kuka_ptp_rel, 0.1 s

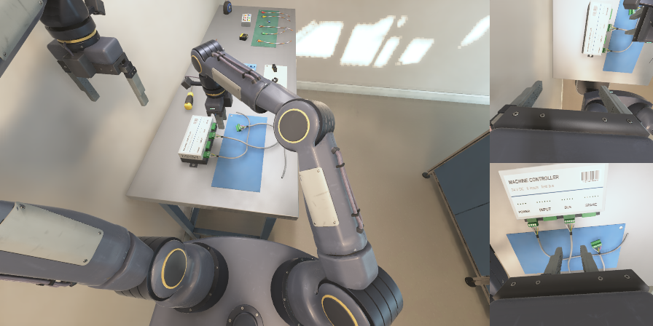R joints -35 70 20 36 -35 93 -41, 529 153 968, 0 -6 -100, 100 0 0, 33. L joints 2 1 0 77 -20 101 -5, 375 346 1173, 0 0 -100, 0 -100 0, 110. Torso joints 472. Camera 42 11 1472, 54 7 -84, 13 -99 0

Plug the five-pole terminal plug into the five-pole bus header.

R: PTP_REL {A1 0.52, A2 -1.58, A3 0.35, A4 1.07, A5 0.51, A6 -0.21, A7 -0.15}
